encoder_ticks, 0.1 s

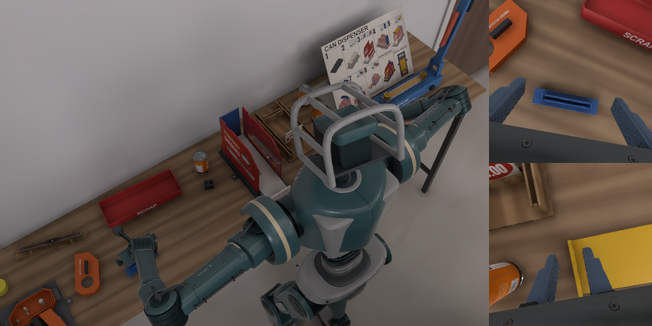R joints 59 84 -98 135 -146 55 69, 336 -317 67, 41 0 -91, 1 -100 0, 32. L joints 62 102 -92 113 -116 33 33, 375 515 110, 51 7 -86, 12 -99 -1, 110. Torso joints 460. Base. Camera -443 569 1582, 50 -30 -82, -56 -83 -4
2722,3009,937,3583,392,2676,2835,32,2758,3211,999,3333,730,2422,2422,110,460,0,0,2048

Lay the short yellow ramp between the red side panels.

2681,2976,919,3542,328,2647,2876,20,2758,3211,999,3333,730,2422,2422,110,460,0,0,2048
